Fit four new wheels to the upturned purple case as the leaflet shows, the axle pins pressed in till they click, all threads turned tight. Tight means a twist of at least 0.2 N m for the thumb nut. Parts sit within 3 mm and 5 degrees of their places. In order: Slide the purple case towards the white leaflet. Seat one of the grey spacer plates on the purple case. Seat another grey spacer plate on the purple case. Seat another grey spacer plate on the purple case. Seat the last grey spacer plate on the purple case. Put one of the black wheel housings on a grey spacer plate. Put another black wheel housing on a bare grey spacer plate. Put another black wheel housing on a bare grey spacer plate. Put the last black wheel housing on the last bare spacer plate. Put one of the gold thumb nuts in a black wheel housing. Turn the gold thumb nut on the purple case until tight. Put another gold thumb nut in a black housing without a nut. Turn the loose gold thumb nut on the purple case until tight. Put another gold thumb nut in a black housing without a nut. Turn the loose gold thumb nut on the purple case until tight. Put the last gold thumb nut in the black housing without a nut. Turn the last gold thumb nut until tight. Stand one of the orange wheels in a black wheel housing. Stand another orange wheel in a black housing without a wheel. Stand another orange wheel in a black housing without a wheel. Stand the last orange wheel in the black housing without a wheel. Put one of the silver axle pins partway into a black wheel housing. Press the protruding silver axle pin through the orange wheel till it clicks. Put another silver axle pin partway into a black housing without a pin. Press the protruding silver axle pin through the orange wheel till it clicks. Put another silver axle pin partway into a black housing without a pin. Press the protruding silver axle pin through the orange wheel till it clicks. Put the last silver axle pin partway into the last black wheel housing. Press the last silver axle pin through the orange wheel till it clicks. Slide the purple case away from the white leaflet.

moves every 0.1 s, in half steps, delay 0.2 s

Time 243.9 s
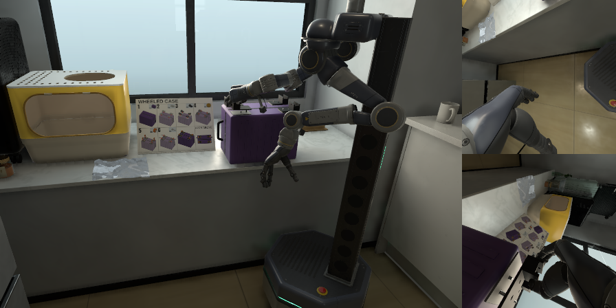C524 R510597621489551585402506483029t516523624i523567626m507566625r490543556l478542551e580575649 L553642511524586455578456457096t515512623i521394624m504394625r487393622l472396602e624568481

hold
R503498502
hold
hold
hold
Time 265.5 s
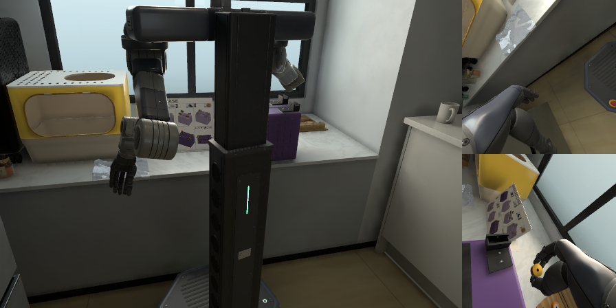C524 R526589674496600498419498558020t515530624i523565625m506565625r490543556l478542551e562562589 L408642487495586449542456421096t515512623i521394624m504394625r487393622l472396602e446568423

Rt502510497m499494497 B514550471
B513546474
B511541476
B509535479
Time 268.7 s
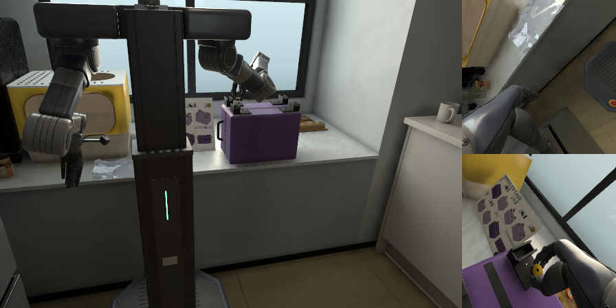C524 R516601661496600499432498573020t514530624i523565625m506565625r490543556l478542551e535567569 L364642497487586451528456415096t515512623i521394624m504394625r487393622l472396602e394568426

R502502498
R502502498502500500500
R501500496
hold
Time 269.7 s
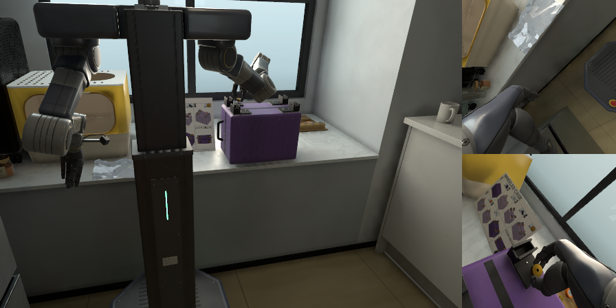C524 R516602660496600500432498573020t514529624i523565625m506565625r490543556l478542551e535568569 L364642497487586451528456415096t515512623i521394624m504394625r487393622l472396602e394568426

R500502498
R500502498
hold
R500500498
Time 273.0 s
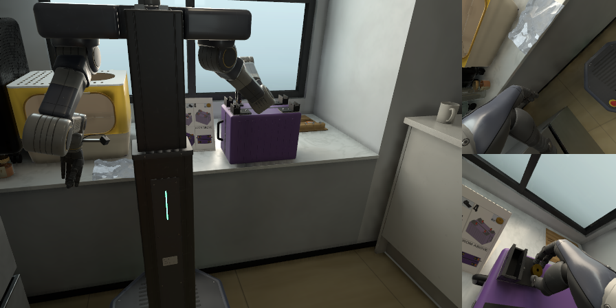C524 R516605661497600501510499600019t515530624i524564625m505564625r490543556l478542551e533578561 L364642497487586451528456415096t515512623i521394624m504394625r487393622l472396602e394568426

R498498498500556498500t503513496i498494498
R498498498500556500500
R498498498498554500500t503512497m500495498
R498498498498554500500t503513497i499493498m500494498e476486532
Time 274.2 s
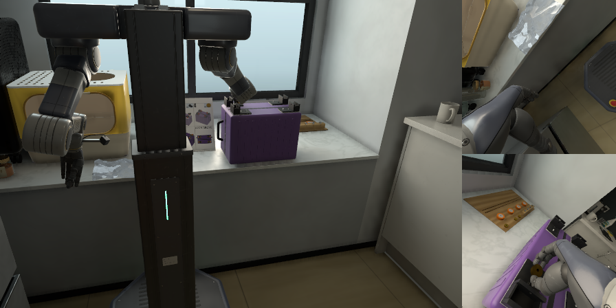C524 R516605661500600504597499524019t515530624i524564625m505564625r490543556l478542551e514571580 L364642497487586451528456415096t515512623i521394624m504394625r487393622l472396602e394568426

R500498498500554500500t503513497i499494498m500495498
R500498498500552500500t503517495i499491497m500492497
R500498498500542500500t504519494i499490497m500491497
R500498498500528500500
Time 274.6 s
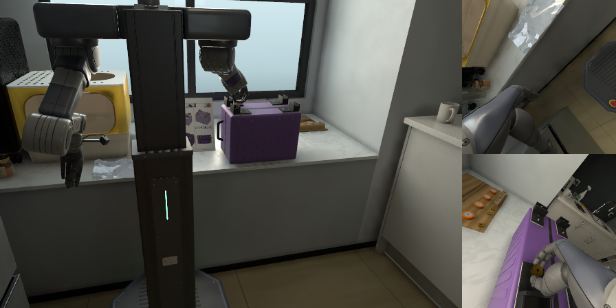C524 R516605661501600503599499484019t515530624i524564625m505564625r490543556l478542551e504562587 L364642497487586451528456415096t515512623i521394624m504394625r487393622l472396602e394568426

R500498498500514500500i498491497m500492497
Rt503517495
hold
R500498498500500500500
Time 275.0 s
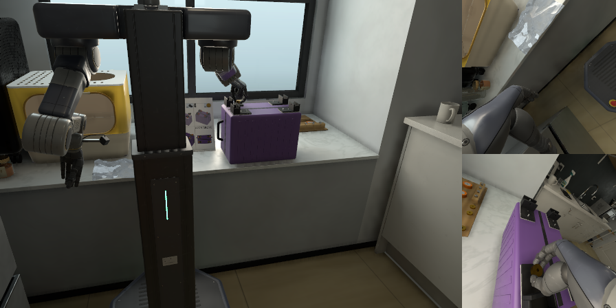C524 R516605661501600502596499471019t515531624i524564625m505564625r490543556l478542551e500557590 L364642497487586451528456415096t515512623i521394624m504394625r487393622l472396602e394568426

hold
Rt503516495i499492497m500493497
Ri499492498
hold
Ri498491498
hold
R502500498
hold
Rt503515496i499492497m500494498
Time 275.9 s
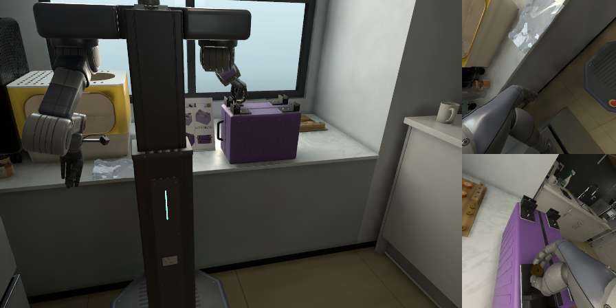C524 R516605661501600502596499471019t515530624i523564625m505564625r490543556l478542551e500556590 L364642497487586451528456415096t515512623i521394624m504394625r487393622l472396602e394568426

hold
R502498498t501507498i500496499m500497499
R502496498t500501500i500500501m500499500
R502494498500494500500t500499500i500502500m500502500
R502492498500486500500t500498500i499503500m500503500
R502490500500470500500t500498500i499503500m500503500e537526482
R503490497500446500500i500502500m500502500
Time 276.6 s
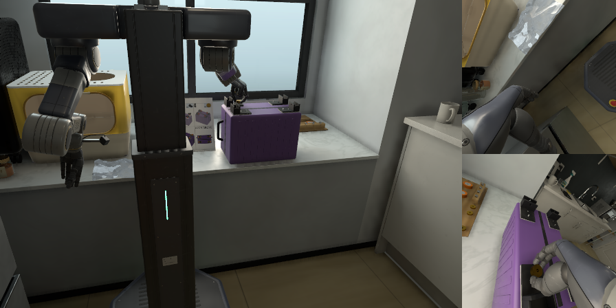C524 R516604661501600502597499474023t515528625i524566625m505566625r490543556l478542551e502558589 L364642497487586451528456415096t515512623i521394624m504394625r487393622l472396602e394568426

R503494495500426500500m500500499
R501498496500416500500m500499500
R499500496500412500500t500500499
R499500496500410502500e563538441
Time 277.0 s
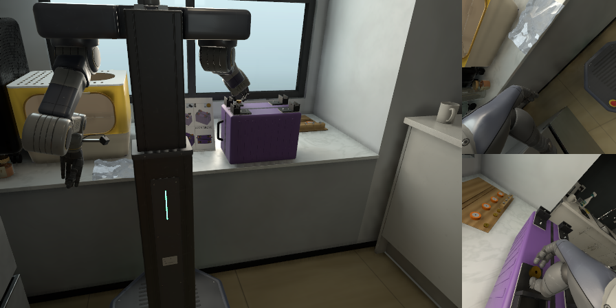C524 R516603661500600503598499518027t515526625i523568625m505568624r490543556l478542551e515570580 L364642497487586451528456415096t515512623i521394624m504394625r487393622l472396602e394568426

R499502496500410502500
R497504497500410500500t500499500m500501500r500499502l500499502
R498502498500410500500m501501500r500499504l500499503e543516454
R500500498500410502500r501497505l501498506
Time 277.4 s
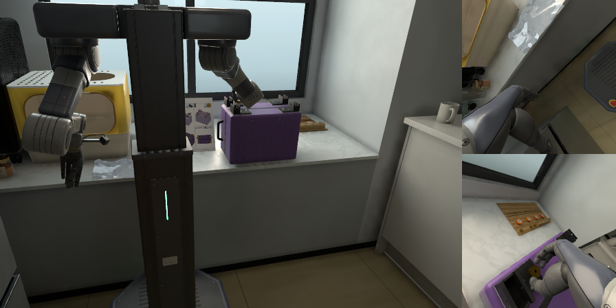C524 R516604661498600502565500576027t515526624i523568625m505567625r490543556l478542551e527577567 L364642497487586451528456415096t515512623i521394624m504394625r487393622l472396602e394568426

R500498498500410502500i500501500m501501500r500499506l501499504
R502498500500410502500r500500504l500500502
R502498500500410502500r500501503l500500502e525472503
R502496500500412502500r500500502
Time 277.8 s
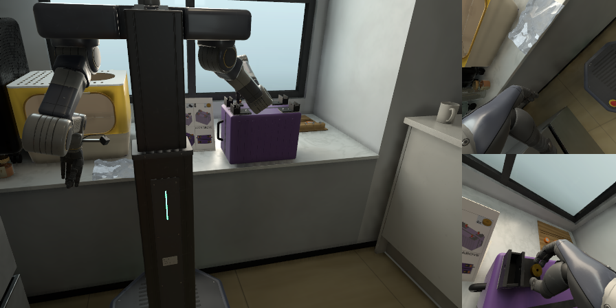C524 R516604660498600500503500600028t515525624i523568625m506568625r490540562l478540556e534577562 L364642497487586451528456415096t515512623i521394624m504394625r487393622l472396602e394568426

R502496500502422502500
R498496500502442502500r500499501l501500501
R500496498500464502500r500499501
Rr500500501l500500501
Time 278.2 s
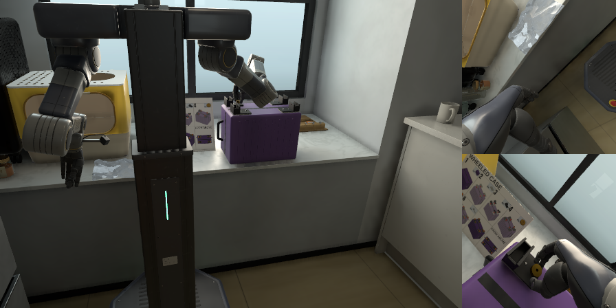C524 R516604661498600499445500584029t515525624i523569625m506569625r490541565l478540558e536570567 L364642497487586451528456415096t515512623i521394624m504394625r487393622l472396602e394568426

R500496498
R498498498500500500500
Rl501499501
hold
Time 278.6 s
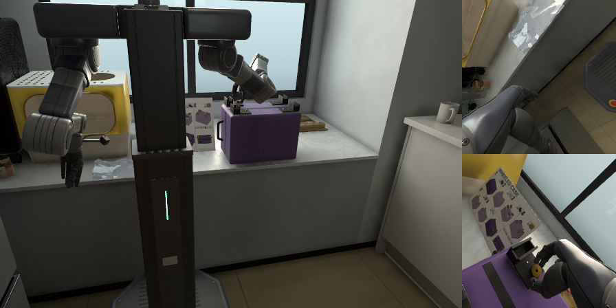C524 R516604661497600499436499577029t515525624i523569625m506569625r490540566l478540559e535568568 L364642497487586451528456415096t515512623i521394624m504394625r487393622l472396602e394568426

Rt500504500i500496500m500495500
R500500498500502500500
R500500498500508500500i500496500m500495500
R500502498500516500500i500499500m500499500
R500502498500532500500t501509498i500497499m500496498r500500498l500501498
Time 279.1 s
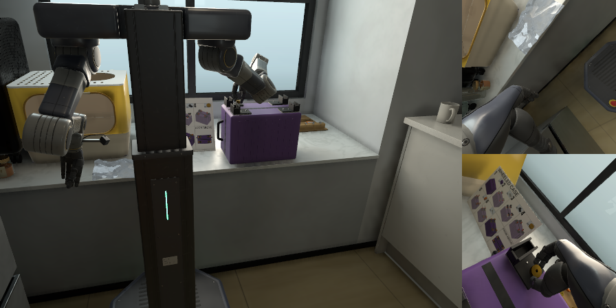C524 R516604661497600499439499579023t515528624i523565625m506565625r490540566l479539560e535569568 L364642497487586451528456415096t515512623i521394624m504394625r487393622l472396602e394568426

R500502498500550500500t502515496i499495498m499494497r500500497l500500497
R499500496500560500500i499494498l501500497e505524474
R497498497500566500500t502516495i499494498m500493497r500500497l501500497
R498498498500568500500t502518494i499492498m500492497r500500497
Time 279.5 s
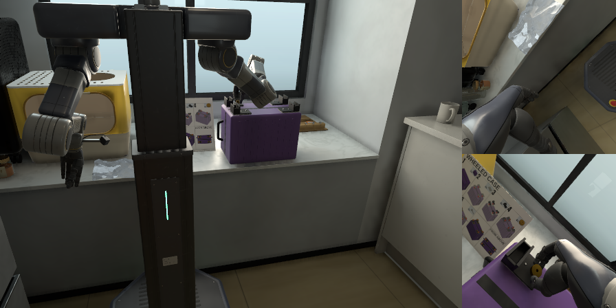C524 R516604661497600499468500595020t515530624i523564625m506564625r490540564l479539557e536574563 L364642497487586451528456415096t515512623i521394624m504394625r487393622l472396602e394568426

R498500498500570500500t503519494i499491498m500491497r500500497l500500498
R496500499500572498500t503520493i499490497m499490496r500500497l500500498
R496500501500574498500l500500498
R498500500500578500500r500501497l500501498e470496531
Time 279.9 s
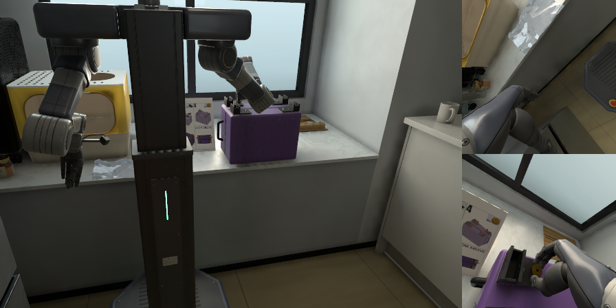C524 R516604661497600501520500598019t515530624i524564625m506564625r490540560l479539554e533577562 L364642497487586451528456415096t515512623i521394624m504394625r487393622l472396602e394568426

R498500500500584500500
R498500500500586500500
R498498500500588500500i498492498m500491497r499501499l500501499
R498500500498588498500e444462562
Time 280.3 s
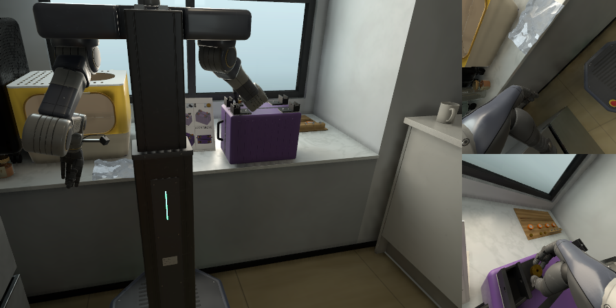C524 R516605661498600503572500569018t514530624i524563624m505563624r490541557l479540552e525576570 L364642497487586451528456415096t515512623i521394624m504394625r487393622l472396602e394568426

R498500500498588498500
R498498500500584500500r500501499l500501499
R500500502500580500500
R500500500498570500500
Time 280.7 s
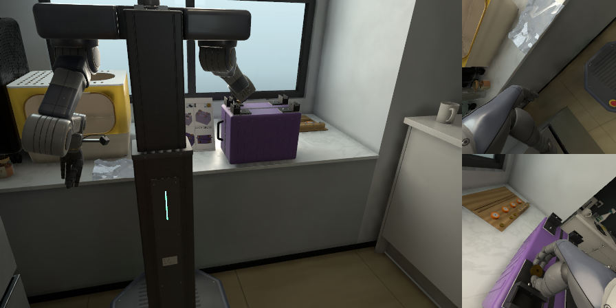C524 R516604661500600503599499511019t514530623i523563625m505564625r490542557l478541551e512568582 L364642497487586451528456415096t515512623i521394624m504394625r487393622l472396602e394568426

R500500500498552500500t505520494r500501499
R500500500500530500500
R500498498500514502500t505519494
hold
